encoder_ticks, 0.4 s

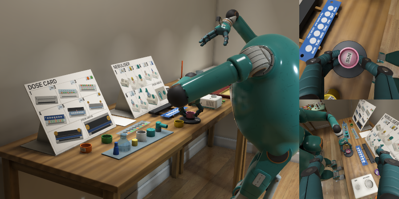R joints 19 78 38 127 130 -83 75, 311 -244 380, 24 77 -60, 94 -34 -6, 126, tips 0 -75 146, 12 74 147, -12 74 147. L joints 64 46 -66 125 -123 63 -81, 350 -14 40, 12 -51 -85, -99 -17 -4, 38, tips 0 27 144, 12 -28 146, -12 -27 146. Torso joints 466. Base. Camera -158 1811 602, 36 -90 -25, -92 -38 3
2269,2931,2482,3490,3526,1104,2900,126,0,-75,146,12,74,147,-12,74,147,2772,2572,1293,3472,653,2762,1122,38,0,27,144,12,-28,146,-12,-27,146,466,0,0,2048

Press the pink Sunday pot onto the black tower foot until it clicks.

2272,2933,2481,3487,3526,1104,2899,126,0,-75,146,12,74,147,-12,74,147,2761,2565,1281,3454,638,2753,1114,23,0,-1,133,12,-5,139,-12,-4,139,465,0,0,2048
